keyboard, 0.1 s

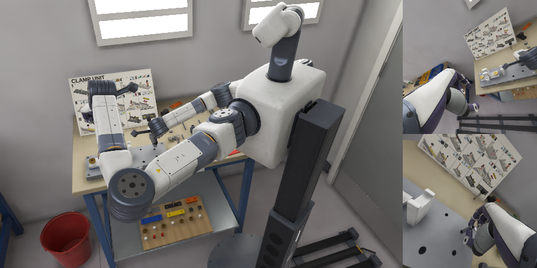R -216 958 1090, -1 100 6, -31 -6 95, 0, tips 18 35 106, 19 55 108, 7 45 63, -10 43 56, -22 42 51. L -319 627 794, 0 100 0, 61 0 -79, 25, tips 15 -19 125, 15 -75 125, 7 -43 74, -10 -40 66, -22 -39 60. Base. Camera 1015, 1 63 77, 100 -2 0

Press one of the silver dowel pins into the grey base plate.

R> f1
